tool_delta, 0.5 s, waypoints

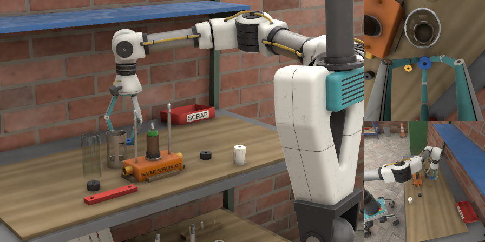R -162 572 1724, 0 100 -1, -61 1 79, 34, tips 0 -22 198, 21 12 199, -21 13 199. Base. Camera 637, 0 29 96, 100 1 0

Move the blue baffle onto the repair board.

R499506541499500500485t500514496i479488493m521489493 B500500500
